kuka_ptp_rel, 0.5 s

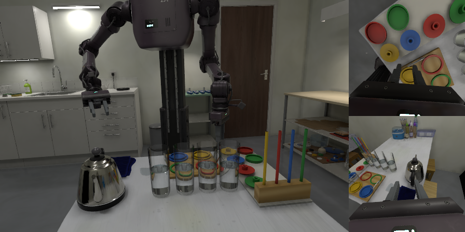R joints -32 56 -16 115 -8 -2 33, 397 -190 240, 65 54 -53, 64 -77 0, 40. L joints -32 -3 14 108 -20 -74 78, 262 279 101, 1 0 -100, 95 -31 1, 30. Torso joints 933. Base. Camera 1125 280 395, -95 -22 -22, -21 98 -4

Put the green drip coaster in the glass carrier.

R: PTP_REL {A1 -0.10, A2 0.03, A3 0.03, A4 0.07, A5 0.07, A6 0.00, A7 -0.02}
L: PTP_REL {A1 12.14, A2 -1.74, A3 24.35, A4 -9.92, A5 -19.60, A6 -1.23, A7 -12.41}
